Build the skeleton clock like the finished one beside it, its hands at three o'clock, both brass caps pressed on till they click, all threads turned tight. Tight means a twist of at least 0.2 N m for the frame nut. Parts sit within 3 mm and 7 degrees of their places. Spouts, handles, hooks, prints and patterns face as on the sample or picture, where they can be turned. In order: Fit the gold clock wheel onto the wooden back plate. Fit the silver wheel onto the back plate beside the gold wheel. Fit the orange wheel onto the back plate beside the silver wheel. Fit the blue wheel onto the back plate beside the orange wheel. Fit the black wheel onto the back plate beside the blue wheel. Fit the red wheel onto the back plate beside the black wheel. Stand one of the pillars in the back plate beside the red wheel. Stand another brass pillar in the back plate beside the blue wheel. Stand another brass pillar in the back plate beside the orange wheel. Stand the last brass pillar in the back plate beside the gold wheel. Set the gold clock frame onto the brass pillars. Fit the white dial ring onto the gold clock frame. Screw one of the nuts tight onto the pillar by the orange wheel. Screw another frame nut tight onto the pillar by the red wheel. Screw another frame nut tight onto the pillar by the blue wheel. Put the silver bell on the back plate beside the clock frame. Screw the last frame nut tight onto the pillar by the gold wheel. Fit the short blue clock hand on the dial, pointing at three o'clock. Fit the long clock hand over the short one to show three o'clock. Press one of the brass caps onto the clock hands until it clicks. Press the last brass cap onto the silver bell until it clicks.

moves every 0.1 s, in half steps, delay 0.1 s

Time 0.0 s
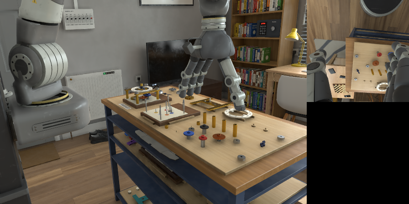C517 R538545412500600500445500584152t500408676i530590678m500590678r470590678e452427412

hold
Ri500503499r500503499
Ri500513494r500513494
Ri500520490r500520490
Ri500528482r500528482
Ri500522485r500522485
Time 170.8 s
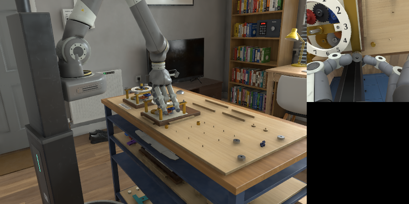C517 R504586520500600500546500411025t500475658i530624658m500523660r470625657e455431531

R501500502501386502500
R500498500500394500500i500502498
R500500500500436500500
R498500501500478500500i500503497
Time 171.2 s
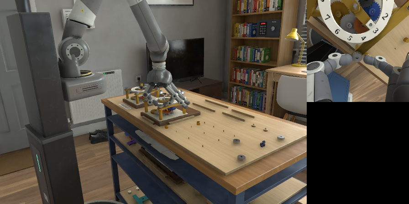C517 R505586520500600500597500477025t500475658i530622659m500523660r470625657e456430524

hold
hold
R502500499500504500500t500504500i500502498m500495500
R502500499500508500500t500505500
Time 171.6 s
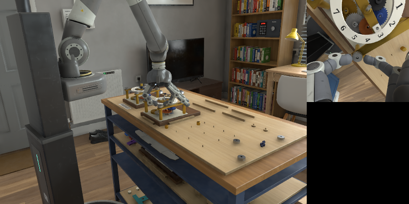C517 R504586520500600500599500487025t500475658i530622659m500523660r470625657e456430523

R500500500500518500500m500495500
R500500500500536500500t500499500m500495500
R502502499500570500500t500502498m500495498
R499502498500600500500i500501499m500495497r500498502
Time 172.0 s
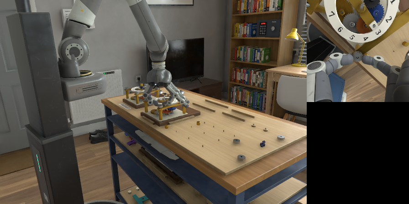C517 R504586520500600500596500472018t500477659i530621660m500518661r470625657e456430524

R497500499500612500500t500504498m500496498r500497503
R497500499500614500500i500499500
R497500499500614500500t500504498m500495498r500497502
R497500499500614500500t500505498i500501499m500494498r500498502
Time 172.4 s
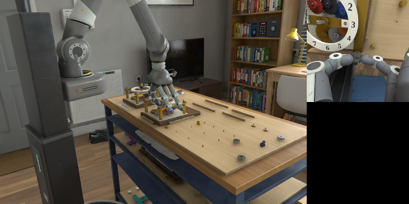C517 R504586520500600500535500406016t500477658i530618663m500517660r470622660e455432533

R498502501500612500500i500502498m500493497r500497502
R498502501498612501500t500506497m500492496r500495504
R498502501498614501500i500502498m500491496r500496503
R498502501500614500500t500507497r500495504e497516544
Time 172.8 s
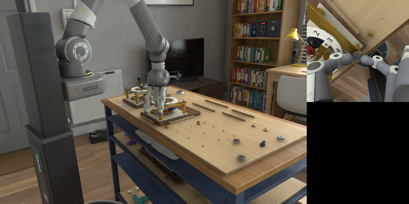C517 R504586520500600500451500413016t500478658i530614666m500517660r470617663e454435544

R498502501500612500500m500490495r500496503
R498502501500612500500
R499502503500614500500t500508496i500504497m500488494r500498501
R499502503500614500500t500509496m500487494r500498501
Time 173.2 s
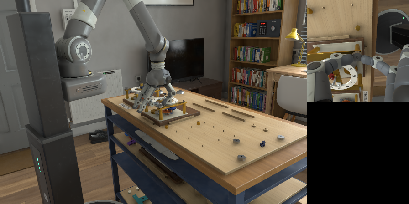C517 R504586520500600500404500471016t500478658i530613667m500517660r470614666e453438552

R501502502499612503500t500510495i500503498m500486493r500497502
R501502502499604503500r500496502e496542561
R500502500500564500500i500501499m500485492r500496502
R500502500500522500500
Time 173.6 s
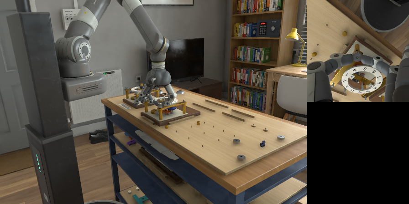C517 R504586521500600500418500558016t500478658i530615665m500517660r470609668e451447567

Rt500511494i500499500m500483491r500498501
Rt500512494i500497502r500498502
R500502500500496500500t500509495m500486493r500499501
R500502500500486500500t500503499i500501500m500495498
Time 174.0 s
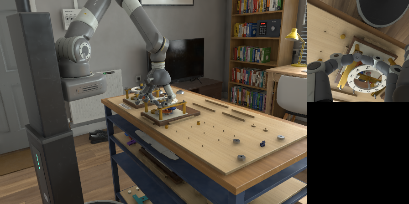C517 R504586521500600500421500561016t500478658i530613666m500517660r470607670e451448568

R500502500500470500500t500499500m500501500r500501499
R499502498500434500500t500497500m500502500
R499502498500400500500t500496500m500504500
R499500498501386502500t500496500m500504500
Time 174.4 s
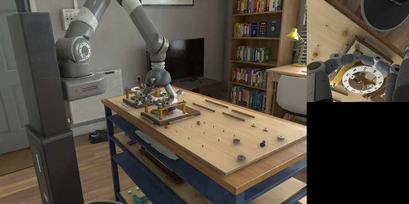C517 R504586521500600500408500538017t500477658i530615665m500518660r470607670e451445563

R499500498500384500500t500497500m500503500
R501500497500384500500t500499500i500502498m500503500r500504497
R501500497500384500500t500501500i500506495m500501500r500510493
R502498499500384500500i500508493r500512492
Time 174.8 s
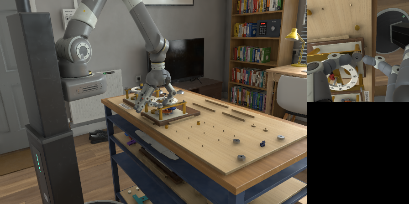C517 R503586520500600500412500453025t500474658i530615665m500522660r470608669e453437550

R502498499500386500500i500507494r500512492
R502500499500386500500i500505496r500508494
R502500499501386502500
R503500501501386502500r500502498
